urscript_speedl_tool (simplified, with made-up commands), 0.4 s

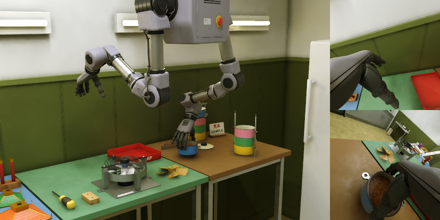R 114 603 2004, 0 100 0, -49 0 -87, 96, tips 18 -18 120, 25 99 123, 5 101 123, -15 95 120, -43 115 93. L -330 283 1787, 18 94 29, 79 3 -61, 96, tips 15 12 123, 26 -105 124, 5 -106 125, -16 -106 122, -40 -102 103. Base. Camera 664, 0 20 98, 100 1 0

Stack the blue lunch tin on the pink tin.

right: speedl(in_tool([0.000, 0.000, -0.236, 0.00, 0.00, 0.00]), a=5)
right: rq_move(20)
right: set_thumb([0.000, 0.000, 0.000])
right: set_index([0.000, 0.000, 0.000])
right: set_middle([0.000, 0.000, 0.000])
right: set_ring([0.000, 0.000, 0.000])
right: set_little([0.000, 0.000, 0.000])
left: speedl(in_tool([0.000, 0.000, 0.000, 0.00, 0.00, 0.00]), a=5)
left: rq_move(0)
left: set_thumb([0.000, 0.000, 0.000])
left: set_index([0.000, 0.000, 0.000])
left: set_middle([0.000, 0.000, 0.000])
left: set_ring([0.000, 0.000, 0.000])
left: set_little([0.000, 0.000, 0.000])
set_base([0.000, 0.000, 0.000])
